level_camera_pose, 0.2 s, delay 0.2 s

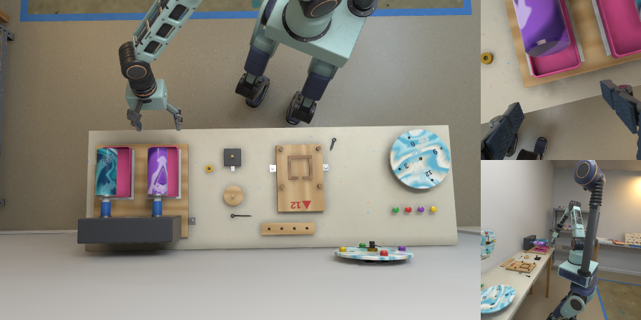R -244 1074 225, 0 94 -34, -100 -1 -2, 106. Camera 2048, 0 99 11, 100 0 0
R439769306500594466400499498106

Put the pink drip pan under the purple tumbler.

done
